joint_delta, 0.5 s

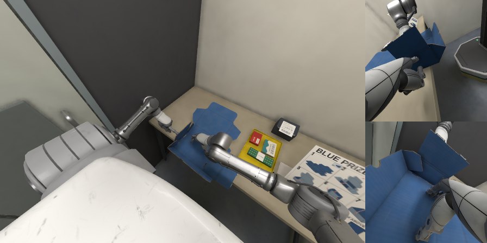R joints 52 11 -86 89 39 -42 19, 473 208 796, 1 3 -100, 19 98 3, 104, tips 9 -9 132, 25 113 135, 7 113 135, -11 113 131. L joints -5 38 11 108 72 -94 -67, 419 449 825, -1 4 -100, -28 96 5, 0, tips 29 -91 94, 25 -158 102, 6 -44 69, -11 -41 63. Torso joints 812. Base. Head 39 50. Camera 113 50 1507, 50 41 -77, 63 -78 0

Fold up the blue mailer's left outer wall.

R499497495490509506492487t500503501i500499500m501496501r500500500 L424468627614482552612500t499500500i512497495m500500500r500500500 B500500500
